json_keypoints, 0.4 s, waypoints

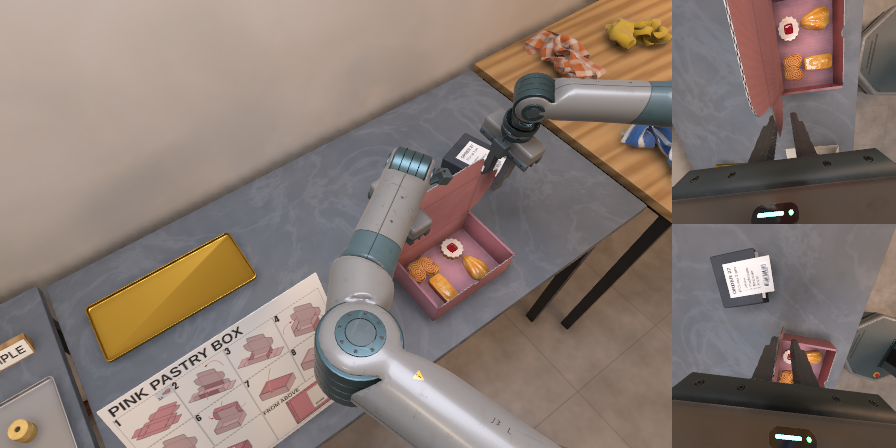R 765 -97 183, 8 1 -100, -99 -13 -9, 24. L 727 197 183, 9 1 -100, -99 -13 -9, 25. Base. Camera 296 528 1057, 50 -24 -83, -46 -89 -2
{"right": {"points": [754.9, -97.9, 302.4, 786.8, -93.9, 184.7, 743.4, -99.6, 180.9]}, "left": {"points": [716.5, 196.0, 302.8, 704.8, 194.2, 181.3, 749.0, 200.0, 185.2]}, "base": [0.0, 0.0, 0.000]}

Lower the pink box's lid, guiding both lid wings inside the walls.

{"right": {"points": [755.5, -98.2, 302.1, 783.2, -94.7, 184.0, 747.7, -99.5, 181.0]}, "left": {"points": [717.2, 195.8, 302.6, 709.5, 194.5, 181.4, 745.8, 199.3, 184.6]}}
